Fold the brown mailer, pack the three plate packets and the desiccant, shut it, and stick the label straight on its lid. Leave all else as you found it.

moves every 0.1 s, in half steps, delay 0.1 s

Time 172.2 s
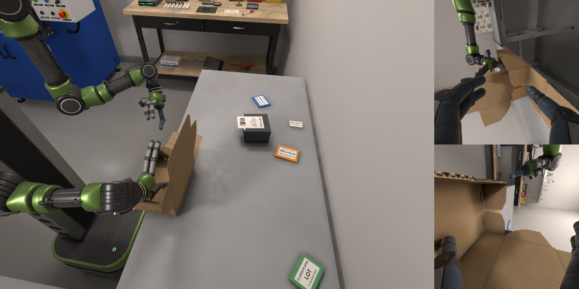C548 R449663368531523592491404527126t500408636i512602628m488602629e345640326 L431663424507525403528592526068t500542646i512457647m488457647e346642436

Rt500483481 L485556506521524489500i500497500m500497500
Rt500484482 L503572504
Rt500484482 L520580501508508497500
Rt500482481 L544568496
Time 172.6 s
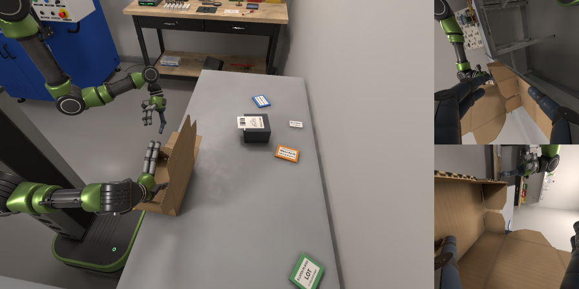C548 R449663367531523592492404527126t500409636i512602628m488602629e345640326 L429672425497534406537588531072t500545646i512456647m488456647e346642436

Rt500481482 L560548494
Rt500481483 L561528492
Rt500479479 L554518493
Rt500479478 L538512497
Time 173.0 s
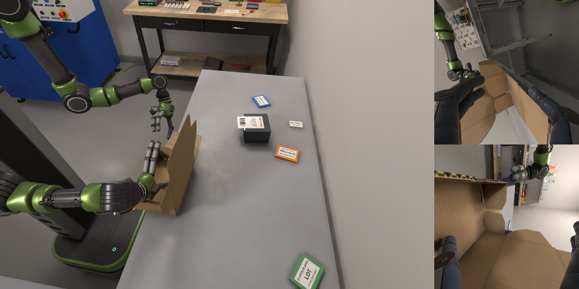C548 R449663368531523592492404527126t500409637i512602628m488602629e345640326 L437679424496535406538587531073t500546646i512455647m488455647e352641439

Rt500482481 L522506501
Rt500484482 L512498502
L506486501
Rt500483481 L508466499
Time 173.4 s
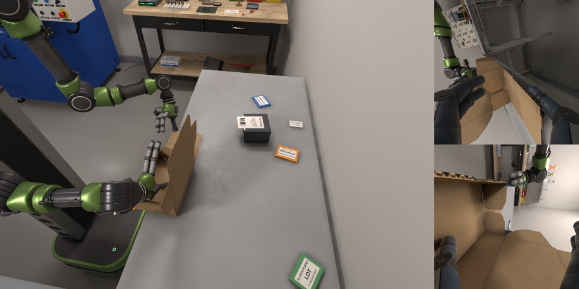C548 R449663368531523592492404527126t500408636i512602628m488602629e345640326 L441680424496535407538587531073t500546646i512455647m488455647e356641440

Rt500482483 L509446495498500500500
Rt500480481 L514430486494502501500
Rt500480479 L521422477488506502500
Rt500483481 L528422466482510502500
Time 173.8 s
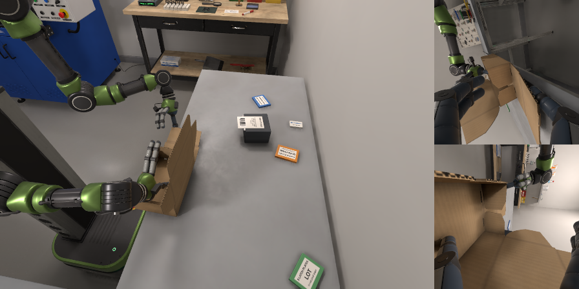C548 R449663368531523592492404527126t500408637i512602628m488602629e345640326 L442672423496534406538587530074t500546646i512455647m488455647e357641440

Rt500484482 L529426458474514505500
Rt500484482 L524440456467516507500
Rt500483481 L521452459461518507500
Rt500481483 L515466464457518508500
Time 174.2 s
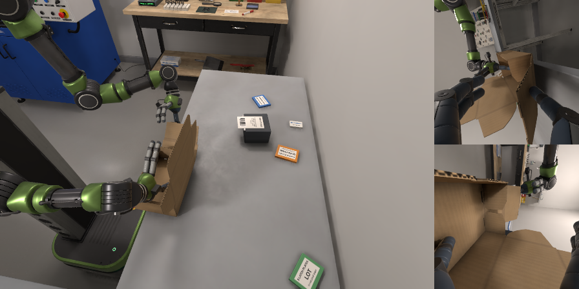C548 R449664368531523592492404527126t500410634i512602628m488602629e345640326 L446660417489521403537592515074t500547646i512455647m488455647e363640442

Rt500480482 L511474464453518508500
Rt500478478 L507486463453516508500
Rt500478477 L505494459453516510500
Rt500481480 L500504454457516510500
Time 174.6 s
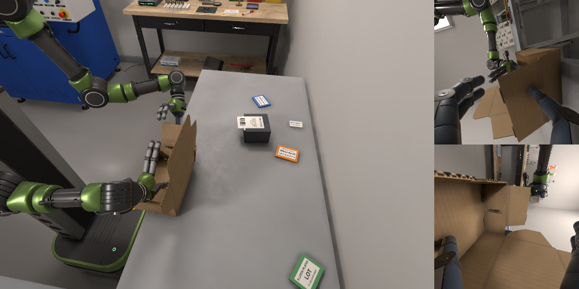C548 R449663368531523592492404527126t500408637i512602628m488602629e345640326 L447656411479496402533594489074t500546646i512455647m488455647e370638444

Rt500483481 L496514452461514509500
Rt500484482 L494530452471512506500
Rt500484482 L494542458
Rt500482481 L494552469500500500500
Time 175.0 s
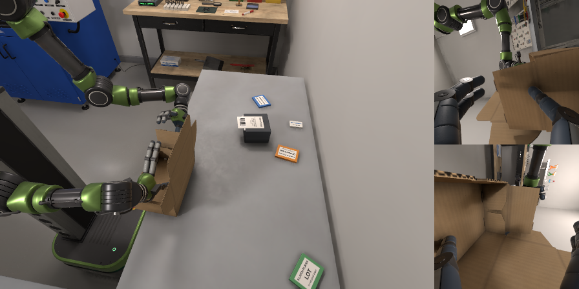C548 R449663367531523592492404527126t500409636i512602628m488602629e345640326 L447658404472475407527591467073t500545646i512455647m488455647e375637443

Rt500481482 L495554478514494496500
Rt500480482 L494546485522492495500
Rt500479478 L494536487522492495500t500504500
Rt500481480 L496522488514494498500t500505500
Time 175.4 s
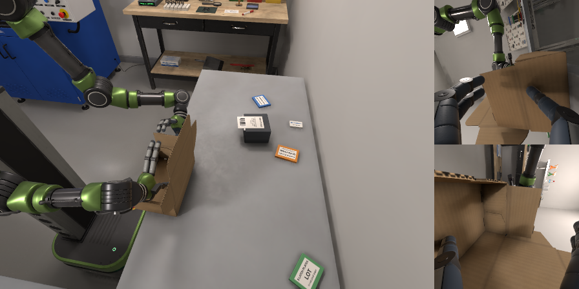C548 R449663368531523592492404527126t500409637i512602628m488602629e345640326 L446665401474481406530592473069t500542645i512455647m488455647e375637442

Rt500482481 L499510492t500507500
Rt500484482
Lt500508500
Rt500483482 Lt500508500
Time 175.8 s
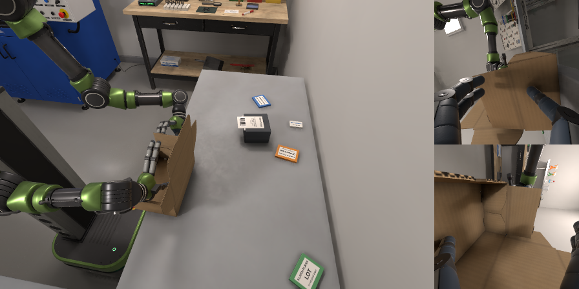C548 R449663368531523592492404527126t500408635i512602628m488602629e345640326 L446667401476485404531593478070t500543645i512455647m488455647e373638442

Rt500482484 Lt500508500
Rt500479481 Lt500508500
Rt500479479 Lt500508500
Rt500481479 L499502492502500500500
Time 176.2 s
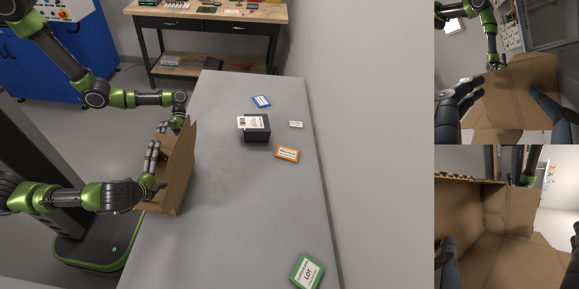C548 R449663368531523592491404527126t500407636i512602628m488602629e345640326 L446667401476485404531593478073t500546645i512455647m488455647e373638442

Rt500483481 L499502490508498499500
Rt500484482 L498500486518494498500
Rt500484482 L496498482528490496500
Rt500484482 L495496478535486493500t500505501
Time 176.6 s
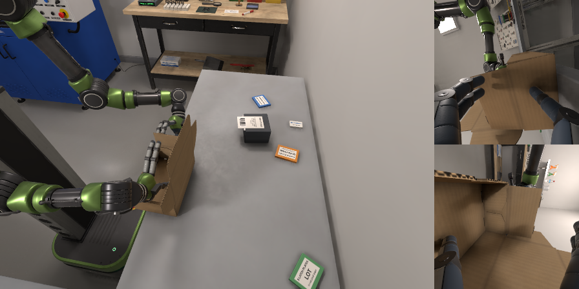C548 R449663367531523592492404527126t500409637i512602628m488602629e345640326 L446667400477491403532593484075t500547645i512455647m488455647e371638441

Rt500482481 L495496476539486493500
Rt500482483 L495494476541484492500t500502501
Rt500480481 L495496476543484492500t500502500i500501500
Rt500480479 L497498476543484492500t500494500i500505500m500504500
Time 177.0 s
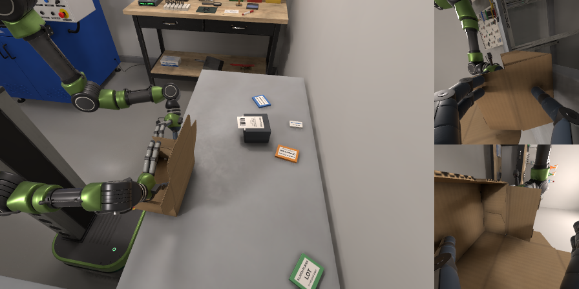C548 R449663368531523592491404527126t500408636i512602628m488602629e345640326 L445667397485513402536593507078t500551646i512455647m488455647e363640439

Rt500482481 L499498478545482490500t500487499i500508499m500508499
Rt500484482 L499500478545482490500t500484499i500511499m500510499
Rt500484482 L499500478545482490500i500508500m500506500
L499502476545482490500t500494500i500504501m500500501
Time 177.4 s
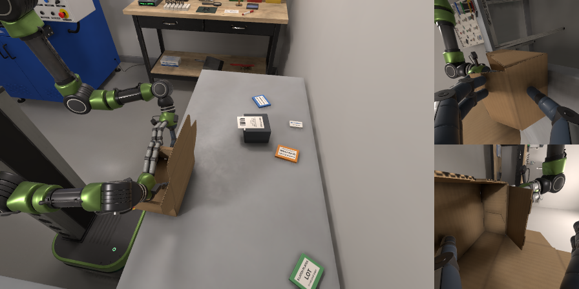C548 R449663368531523592491404527126t500408636i512602628m488602629e345640326 L445668394495537407539586532063t500541645i512459646m488463646e356641437

Rt500483483 L499502476545482490500t500499500i500500501m500496501
Rt500480482 L499504474545482490500t500501500i500498500m500495500
Rt500476479 L499506476543482490500t500498500i500506500m500504499
Rt500476477 L501508476543484490500t500498500
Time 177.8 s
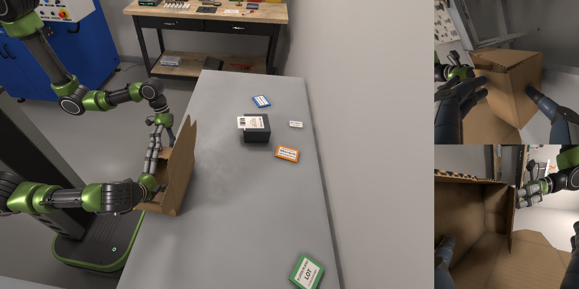C548 R449663367531523592492404527126t500409636i512602628m488602629e345640326 L445669392505559419539573556064t500541645i512459646m488461647e352642436

Rt500477475 L503510477543484490500i500506500m500504500
Rt500480478 L503512477545484492500t500499500i500503500
Rt500482480 L503514477545482492500
Rt500484481 L503514477541484492500
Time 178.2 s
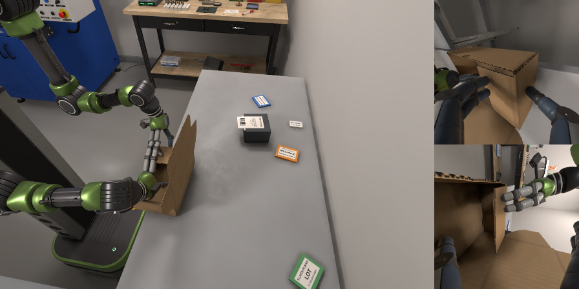C548 R449663368531522592491404526126t500405635i512602628m488602629e345640326 L445670389515576437536556575059t500541645i512463646m488465646e351641435

Rt500485483 L504512481533486492500t500499501
Rt500485483 L504508487524490495500i500501500
Rt500484482 Lm500499500
Rt500484482 L503504496
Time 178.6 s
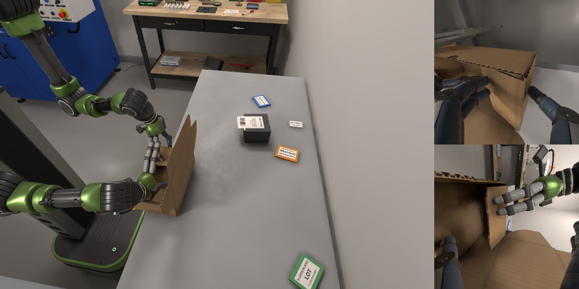C548 R449663368531523592491404526126t500408636i512602628m488602629e345640326 L445672387522585453532539586062t500544645i512463646m488465646e352641434

hold
hold
Rt500482483
Rt500480482
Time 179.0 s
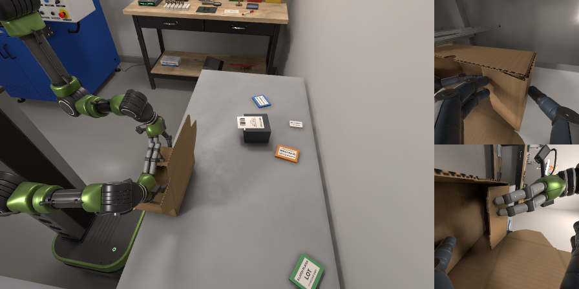C548 R449664367531523592491404527126t500411635i512602628m488602629e345640326 L445672387522586454531538587063t500544645i512463646m488465646e353641433

Rt500477478
Rt500477476
Rt500480479
Rt500482480
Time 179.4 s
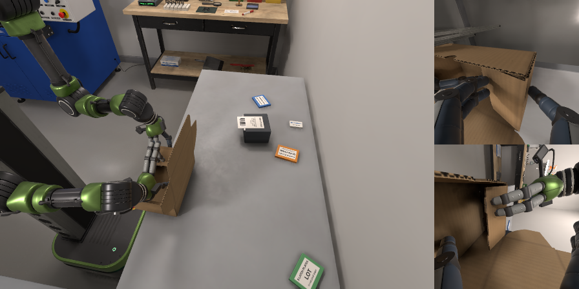C548 R449663368531523592491404526126t500407636i512602628m488602629e345640326 L445672387523586454531538587063t500544646i512463646m488465646e353641433

Rt500484482
Rt500484482
Rt500482481 L502504498502500498500t500493500i500502500m500502500
Rt500482482 L504514501508498497500t500490499i500503500m500504500
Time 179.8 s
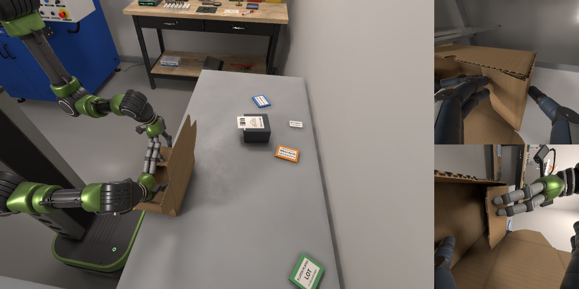C548 R449664368531523592491404527126t500409634i512602628m488602629e345640326 L445672387522586454531538587063t500544646i512463646m488465646e353641433

Rt500481483 L506524503518494496500t500490499
Rt500479479 L506528501524490495500
Rt500479478 L508526499527488494500t500494500i500504500
Rt500481480 L506520497529488494500
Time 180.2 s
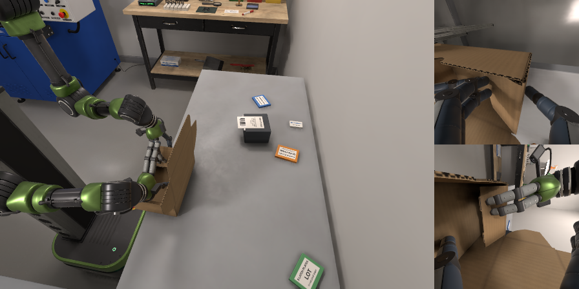C548 R449663368531523592491404527126t500408636i512602628m488602629e345640326 L446675388526589463530529591055t500538645i512464646m488468646e353641433

Rt500483481 L506518497527490494500t500494500i500507500m500503500
Rt500484482 L506514499520492495500
Rt500484482 L504512501m500503500
Rt500482481 L504508503t500494499m500503499
